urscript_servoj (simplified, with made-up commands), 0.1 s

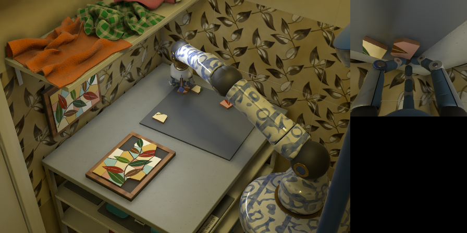R joints 7 63 -34 53 18 48 -30, 699 -321 29, 24 -38 -89, 97 9 22, 14, tips 0 -15 146, 13 8 146, -13 7 147. Torso joints 440. Base. Camera -162 1028 1206, 42 -63 -65, -84 -55 -1
servoj([0.1138, 1.1053, -0.6006, 0.9179, 0.3088, 0.8337, -0.5223])
rq_move(231)
set_thumb([0.000, -0.015, 0.146])
set_index([0.013, 0.008, 0.146])
set_middle([-0.013, 0.007, 0.147])
set_torso([0.440])
set_base([0.000, 0.000, 0.0000])

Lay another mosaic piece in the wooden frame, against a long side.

servoj([0.0501, 1.0649, -0.6109, 1.0100, 0.2976, 0.8031, -0.4945])
rq_move(230)
set_thumb([0.000, -0.015, 0.147])
set_middle([-0.013, 0.008, 0.147])
set_base([0.000, 0.000, -0.0003])
